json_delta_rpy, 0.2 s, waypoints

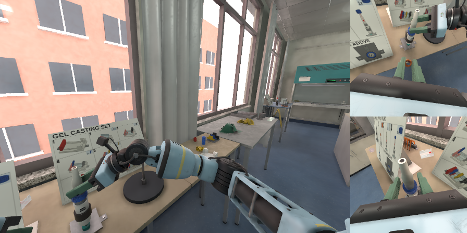R 634 -61 1032, 43 78 -45, 88 -47 1, 45. L 477 29 1097, 57 -33 -75, -51 -86 -1, 18. Base. Camera 194 -63 1330, 72 -66 -23, -68 -74 0

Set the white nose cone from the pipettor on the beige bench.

{"right": {"position": {"x": -0.1, "y": 1.3, "z": 1.8}, "rotation": {"roll": -1.0, "pitch": 0.3, "yaw": 0.2}}, "left": {"position": {"x": 0.0, "y": -0.3, "z": 0.0}, "grip": 0.00}}
